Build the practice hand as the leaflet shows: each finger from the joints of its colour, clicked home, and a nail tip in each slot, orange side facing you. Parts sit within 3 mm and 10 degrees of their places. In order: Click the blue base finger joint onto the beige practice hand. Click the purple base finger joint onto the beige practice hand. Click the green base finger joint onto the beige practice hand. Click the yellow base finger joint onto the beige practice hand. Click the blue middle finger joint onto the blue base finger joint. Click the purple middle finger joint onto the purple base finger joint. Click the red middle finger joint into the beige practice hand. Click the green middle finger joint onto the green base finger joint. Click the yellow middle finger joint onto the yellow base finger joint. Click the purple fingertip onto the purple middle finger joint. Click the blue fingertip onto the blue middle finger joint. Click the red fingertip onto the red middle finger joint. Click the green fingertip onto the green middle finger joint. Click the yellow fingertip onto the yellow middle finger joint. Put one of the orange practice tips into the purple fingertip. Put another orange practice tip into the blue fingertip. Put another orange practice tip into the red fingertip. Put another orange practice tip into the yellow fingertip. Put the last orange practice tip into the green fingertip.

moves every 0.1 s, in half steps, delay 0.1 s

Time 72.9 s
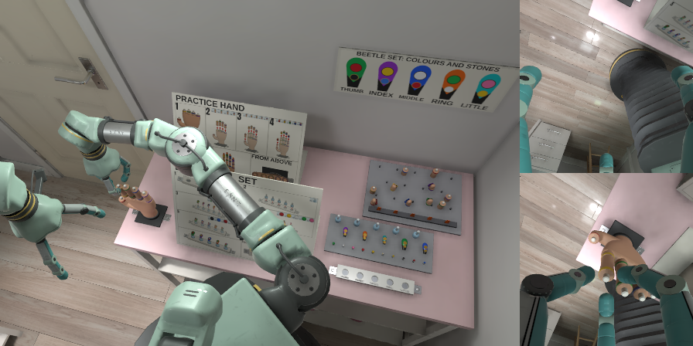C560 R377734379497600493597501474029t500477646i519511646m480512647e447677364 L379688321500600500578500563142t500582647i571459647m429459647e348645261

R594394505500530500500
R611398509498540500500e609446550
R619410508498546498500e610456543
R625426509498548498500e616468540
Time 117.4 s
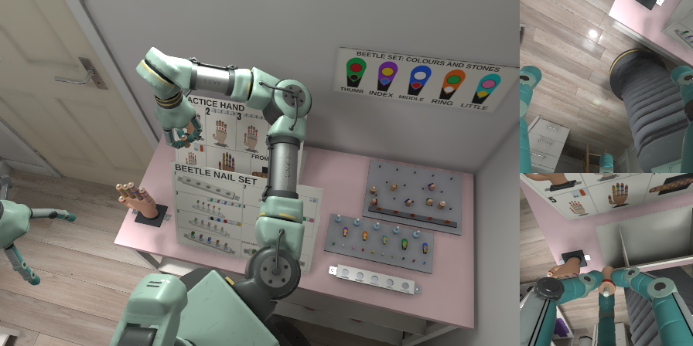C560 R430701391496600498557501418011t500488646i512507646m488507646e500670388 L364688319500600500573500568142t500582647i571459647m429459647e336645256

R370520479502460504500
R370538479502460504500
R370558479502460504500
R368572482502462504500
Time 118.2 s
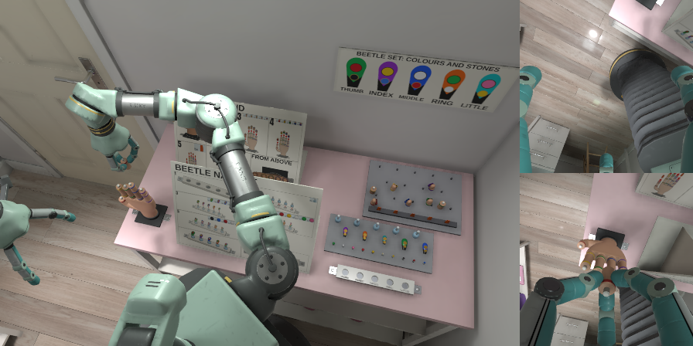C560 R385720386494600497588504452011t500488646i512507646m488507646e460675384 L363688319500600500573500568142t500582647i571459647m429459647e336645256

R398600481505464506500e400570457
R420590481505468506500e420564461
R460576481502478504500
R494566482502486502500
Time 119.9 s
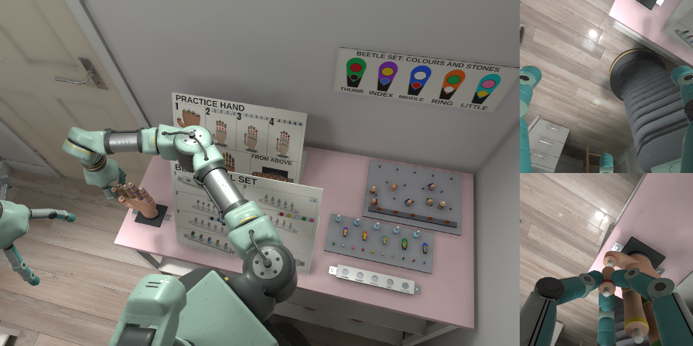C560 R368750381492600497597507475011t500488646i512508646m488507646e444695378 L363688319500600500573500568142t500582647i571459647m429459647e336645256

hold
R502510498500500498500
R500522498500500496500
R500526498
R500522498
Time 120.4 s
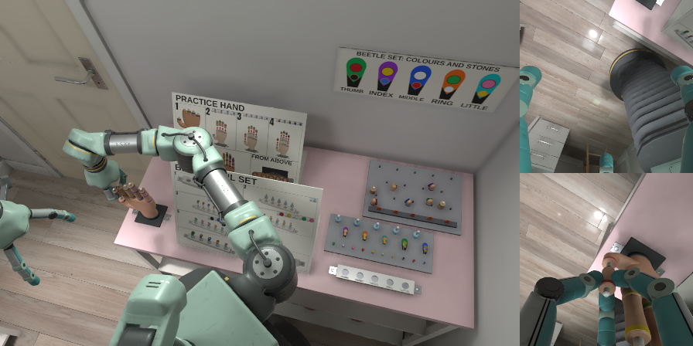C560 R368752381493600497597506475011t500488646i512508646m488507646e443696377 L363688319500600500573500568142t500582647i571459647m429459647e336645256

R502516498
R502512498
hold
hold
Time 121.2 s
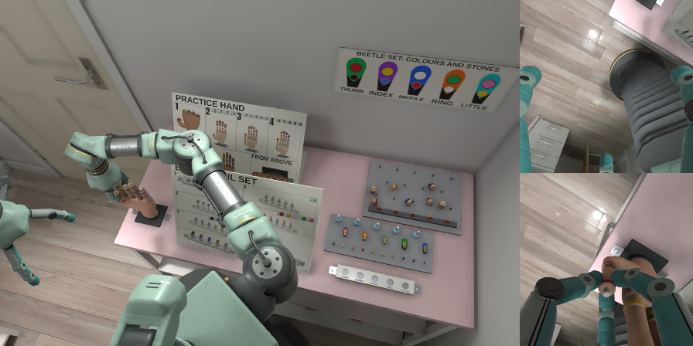C560 R368755381494600497597505475011t500488646i512508646m488507646e442698377 L363688318500600500573500568142t500582647i571459647m429459647e336645256

R502524498
Rt501522487
hold
R502504498
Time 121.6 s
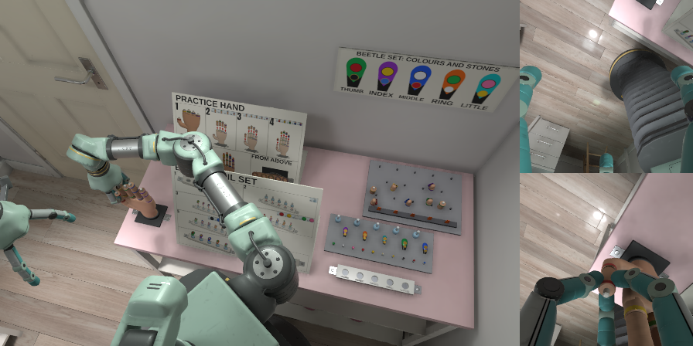C560 R368757381493600497597506475011t500488645i512508646m488507646e442699377 L364688318500600500573500568142t500582647i571459647m429459647e336645256

R502496498
R502494498
hold
hold
hold
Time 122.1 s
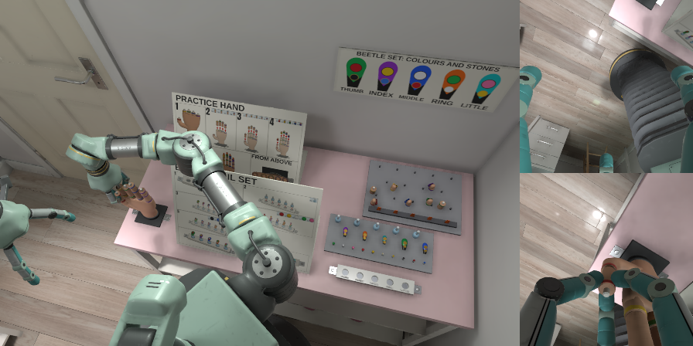C560 R368757381494600497597505475011t500488645i512508646m488507646e442699377 L363688319500600500573500568142t500582647i571459647m429459647e336645256

Rt500511494i482491489m517491490
Rt500501500i499500500m501500500
Rt500499500i501501500m499501500
Rt500497500i502501500m498501500
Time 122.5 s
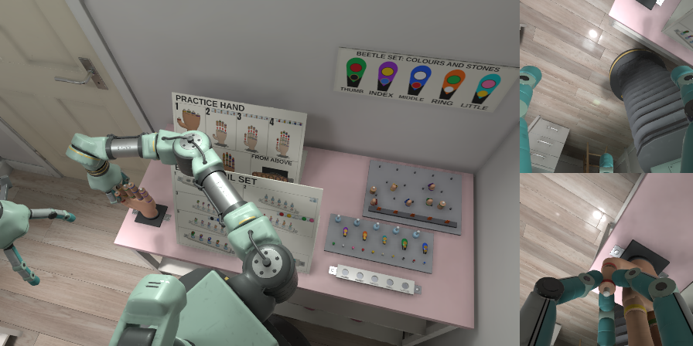C560 R368756381494600497597505475014t500487646i513509647m487508647e443699377 L363688319500600500573500568142t500582647i571459647m429459647e336645256

Rt500497499i502501499m498501499
Rt500493500i505503500m494503500
Ri505503500
Rt500495500i504502500
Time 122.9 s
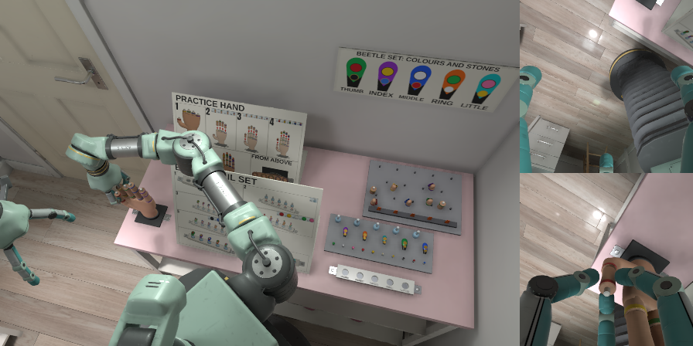C560 R368756381494600497597505475023t500481646i517511646m483510646e443699377 L363688319500600500573500568142t500582647i571459647m429459647e336645256

Rt500497500i502500500
hold
R502486500t500499501
R502466500
R502432500
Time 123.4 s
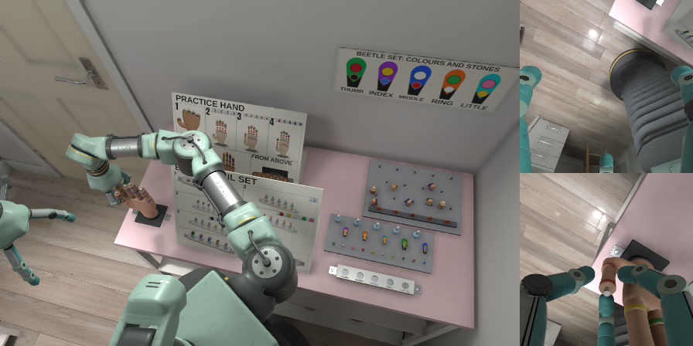C560 R368756381494600497597505475030t500477646i520511646m480512647e442699377 L363688319500600500573500568142t500582647i571459647m429459647e336645256

R502394498
R504364498500504500500
R504346498500508500500
R508350497500512498500
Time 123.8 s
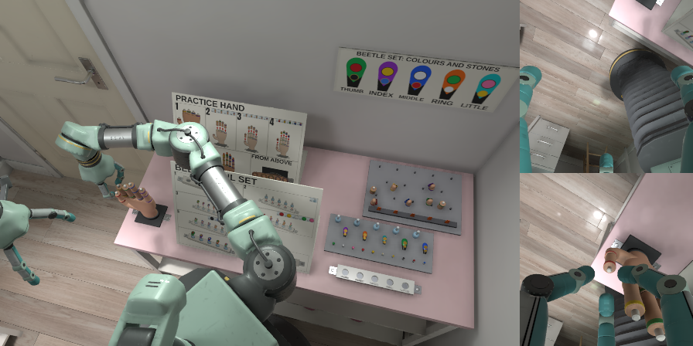C560 R368738381494600497596506474030t500477647i520511646m480512647e442684377 L363688319500600500573500568142t500582647i571459647m429459647e336645256

R514362497500514498500e495418484
R526380498500516498500
R540394500500516500500
R556412501500516498500
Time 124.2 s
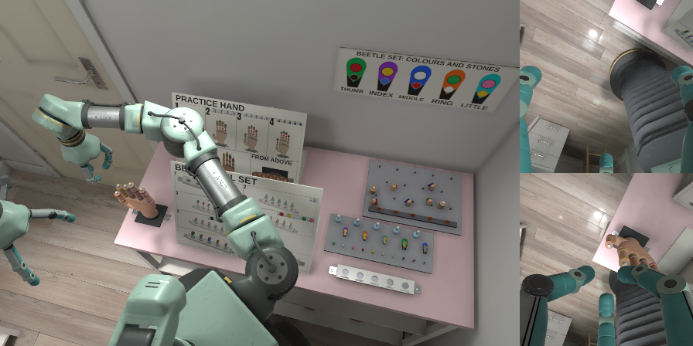C560 R370718381494600497594505467030t500477647i520511646m480512647e442673376 L363688318500600500573500568142t500582647i571459647m429459647e336645256

R570426502498516498500
R583442503498516498500
R595458504500518498500
R611472502500518498500
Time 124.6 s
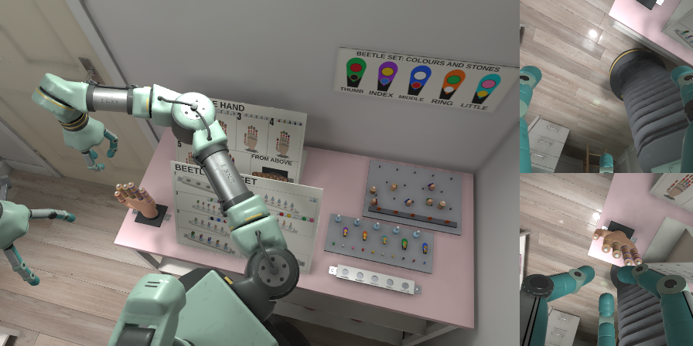C560 R382703382494600498590504457030t500477647i520511646m480512647e455665380 L363688318500600500573500568142t500582647i571459647m429459647e336645256

R631482504500518498500
R649490505498516498500
R661494506498516498500
R667498505498516498500e649522523
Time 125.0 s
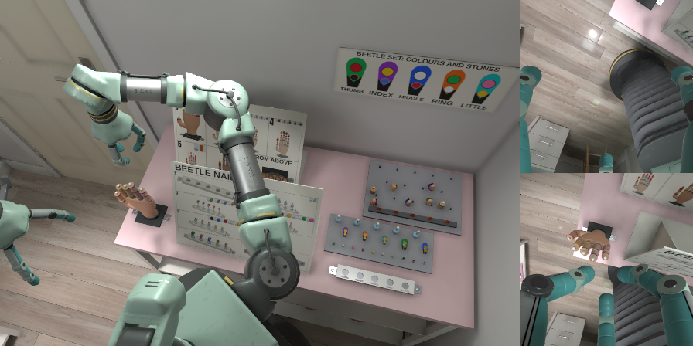C560 R401701383495600498586504449030t500477647i520511646m480512647e471665385 L363688319500600500573500568142t500582647i571459647m429459647e336645256

R669498505500516498500e650526513
R669500505500516498500e651526501
R669500505500516498500e653520486
R669504505498518498500
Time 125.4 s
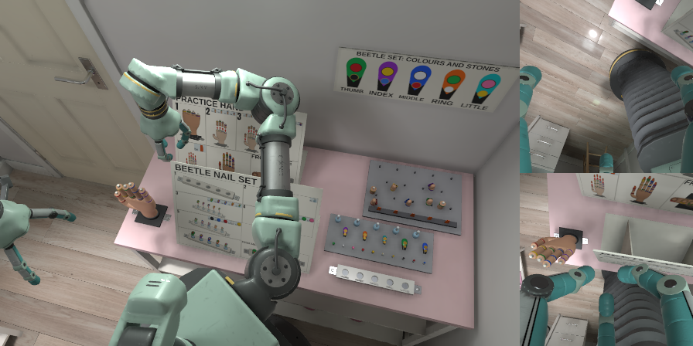C560 R429701384495600499581504441030t500477647i520511646m480512647e497669388 L364688319500600500573500568142t500582647i571459647m429459647e336645256

R667510505498518496500
R667518503498516496500
R665528503500516496500
R663536504500516498500
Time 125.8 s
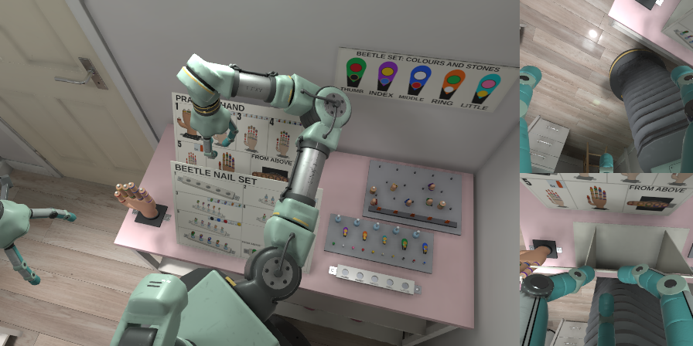C560 R458703385495600498574502433030t500477647i520511646m480512647e525673382 L364688319500600500573500568142t500582647i571459647m429459647e336645256

R659544504500516498500
R657550504500516498500
R655556504500516496500
R655560502500518496500e602562403
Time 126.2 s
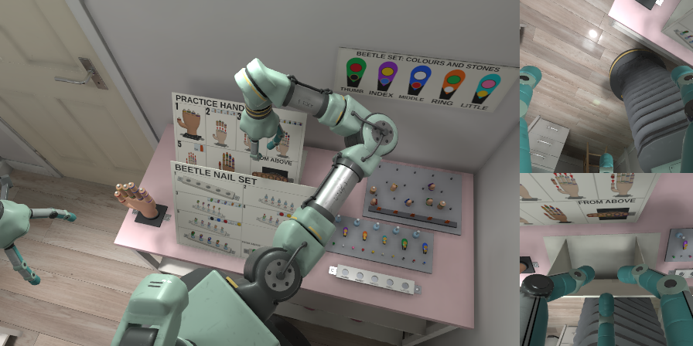C560 R486710387495600499567502426030t500477647i520511646m480512647e548683369 L364688319500600500573500568142t500582647i571459647m429459647e336645256

R655560502500518496500e597544391
R657560500500518498500e592516379
R656558498502516498500e583496372
R656558494502516496500
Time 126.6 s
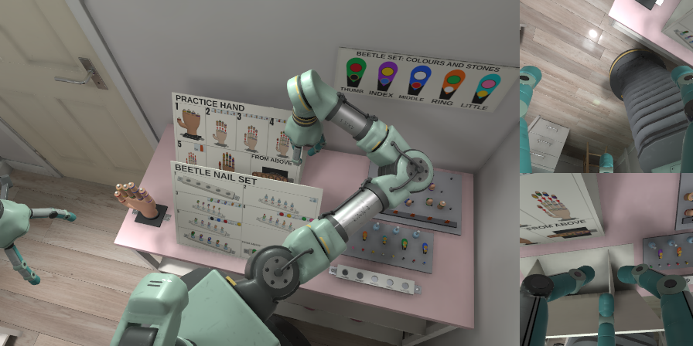C560 R512721387496600498559501420030t500477647i520511646m480512647e565692350 L364688319500600500573500568142t500582647i571459647m429459647e336645256

R656556490502516496500
R655558484502518498500
R655560480502518498500
R655560476502518498500e524522412
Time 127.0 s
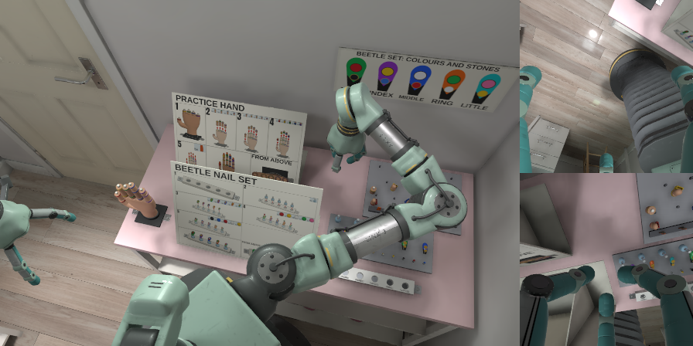C560 R539731386497600499551500414030t500477647i520511646m480512647e576691329 L364688319500600500573500568142t500582647i571459647m429459647e336645256

R654560472502516498500e517522424
R654560470502516498500e512524435
R654560470502516496500e509518443
R652558470502516496500e504522459
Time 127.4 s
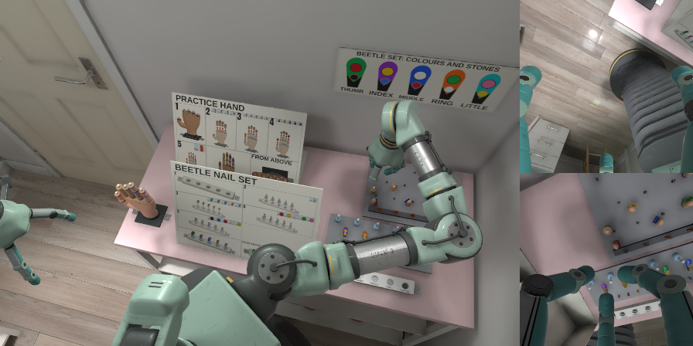C560 R566742382498600499542501409030t500477647i520511646m480512647e580695314 L364688319500600500573500568142t500582647i571459647m429459647e336645256

R652558470500518496500
R652562470500516498500
R652566470500516498500
R640568474502512498500e493530517
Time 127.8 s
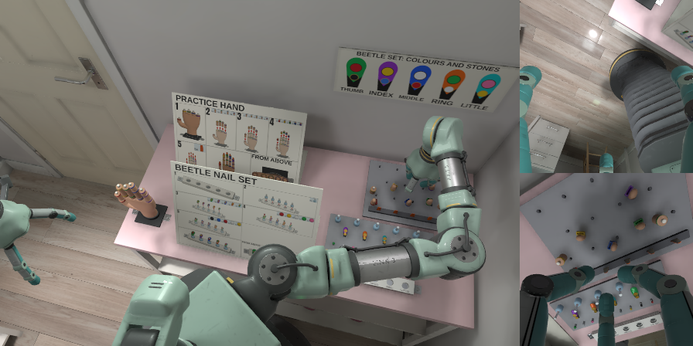C560 R592753378499600499533500406030t500477647i520511646m480512647e580698309 L364688319500600500573500568142t500582647i571459647m429459647e336645256

R618568477502508496500e493534531
R585566484e491536533
R547560490e490536523
R520544496
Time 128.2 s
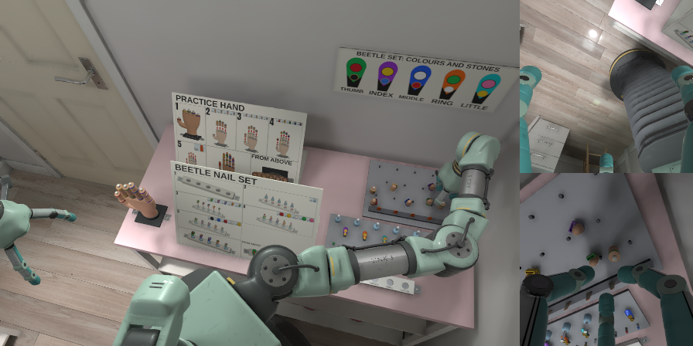C560 R613765374499600500527500404030t500477647i520511646m480512647e579703312 L364688319500600500573500568142t500582647i571459647m429459647e336645256

R504524500
hold
hold
hold
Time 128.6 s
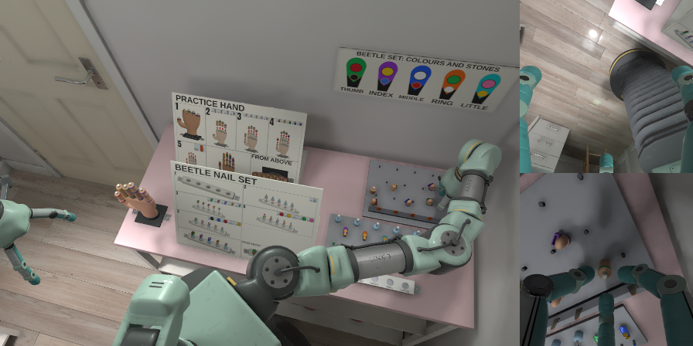C560 R616771373500600500528500404030t500477647i520511646m480512647e578706314 L364688319500600500573500568142t500582647i571459647m429459647e336645256

hold
hold
R498498496
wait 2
R498496496
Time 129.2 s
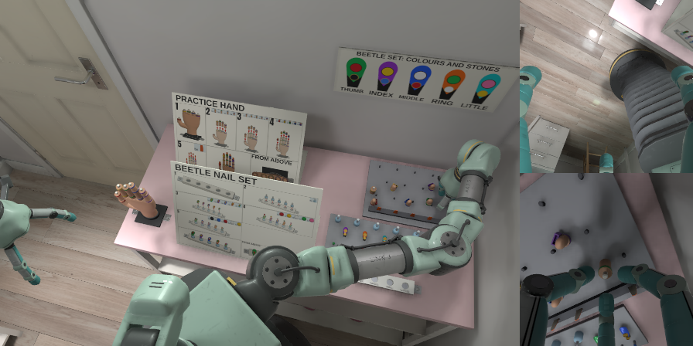C560 R616771373500600500528500404030t500477647i520511646m480512647e578706314 L364688319500600500573500568142t500582647i571459647m429459647e336645256

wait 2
R500496498
R500506498
R498524500
R496536500
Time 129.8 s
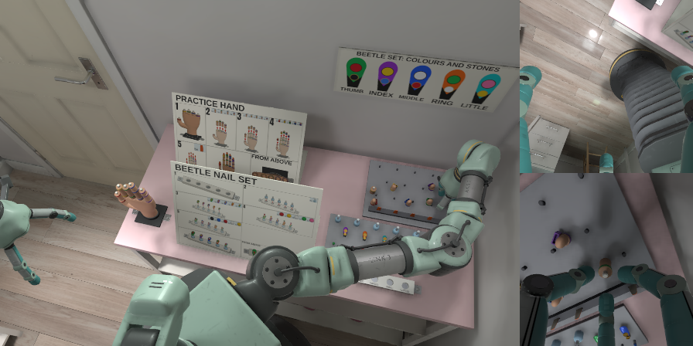C560 R616771373500600500528500404030t500477647i520511646m480512647e578707313 L364688319500600500573500568142t500582647i571459647m429459647e336645256

R498536500
R500526498
hold
hold
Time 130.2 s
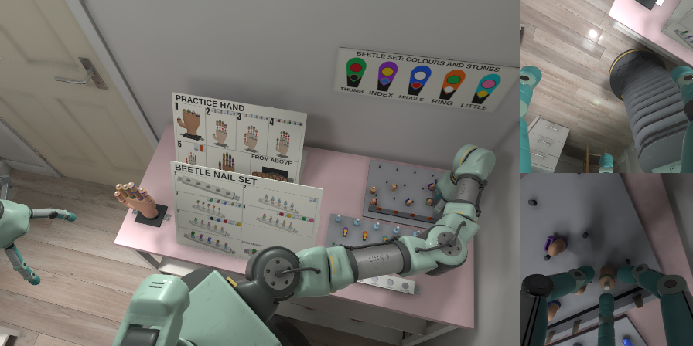C560 R615778374500600500528500404030t500477647i520511646m480512647e577710315 L364688319500600500573500568142t500582647i571459647m429459647e336645256

R500498496500502500500
hold
hold
hold
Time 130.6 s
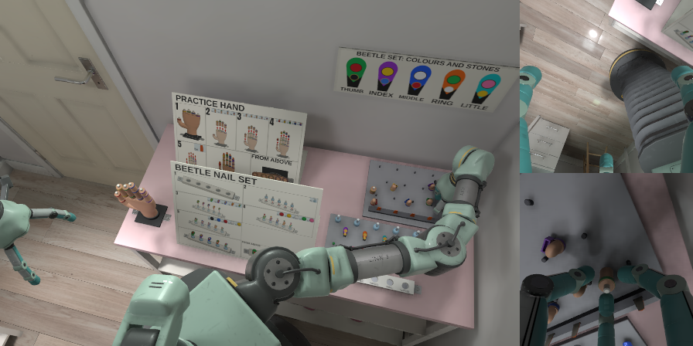C560 R615778373500600500527500404030t500477647i520511646m480512647e577710315 L364688319500600500573500568142t500582647i571459647m429459647e336645256

Rt500506500i496498500m505497500
hold
Rt500506500i496498500m505497500
Rt500506500i496498500m505497500
Rt500505500i496498500m505497500
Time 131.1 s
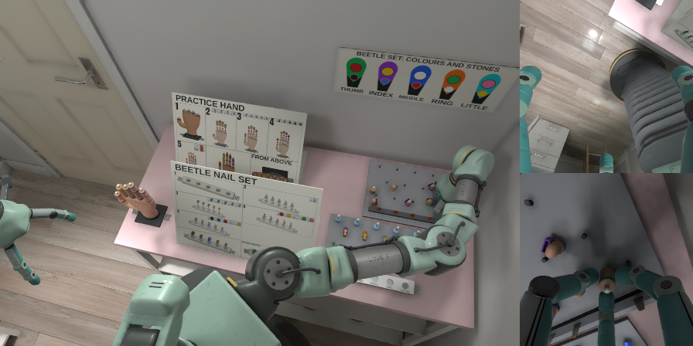C560 R615778374500600500527500404020t500483647i516509646m484509647e577710315 L364688319500600500573500568142t500582647i571459647m429459647e336645256

Rt500506500i496498500m505497500
Rt500505498i495497498m506496497
Rt500515492i483490489m518489488
Rt500523485i472483479m528483477
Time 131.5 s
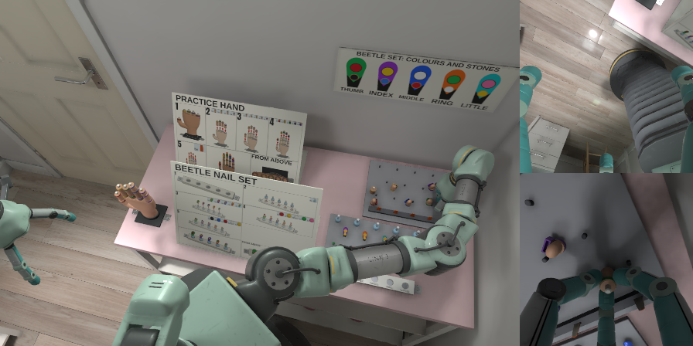C560 R615778374500600500527500404014t500487648i514509647m487507648e577710315 L364688319500600500573500568142t500582647i571459647m429459647e336645256

Rt500525483i469482475m531482474
R500486498
R500466498
R494444499t500523485
